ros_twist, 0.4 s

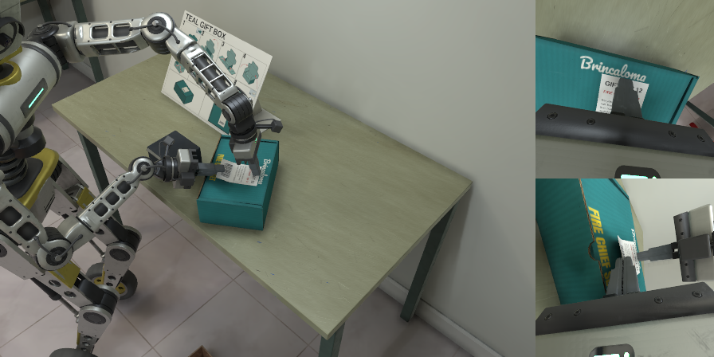R 502 88 886, 89 37 -28, 31 -1 95, 0. L 602 89 892, 20 -1 -98, -5 -100 0, 0. Base. Camera 747 -854 1818, -8 70 -71, 99 11 -1

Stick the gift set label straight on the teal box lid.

right_twist: {linear: {x: 0.000, y: 0.000, z: 0.000}, angular: {x: 0.00, y: 0.00, z: 0.00}}
right_gripper: {position: 0.000}
left_twist: {linear: {x: 0.000, y: 0.000, z: -0.025}, angular: {x: 0.00, y: 0.00, z: 0.00}}
left_gripper: {position: 0.000}
cmd_vel: {linear: {x: 0.000, y: 0.000}, angular: {z: 0.000}}
